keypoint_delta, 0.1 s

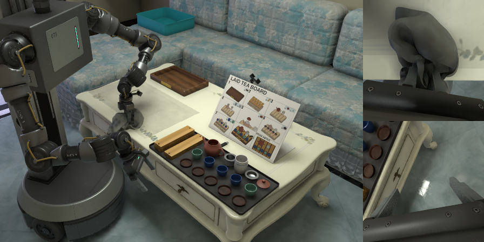R -134 957 1059, 50 87 -2, -20 9 -97, 110. L -291 1024 1603, -2 100 2, 47 3 -88, 22. Base. Camera 1505, 0 54 84, 100 0 0

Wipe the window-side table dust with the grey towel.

R501500501500501499501501499 L543514452494499502509501491 B500500500
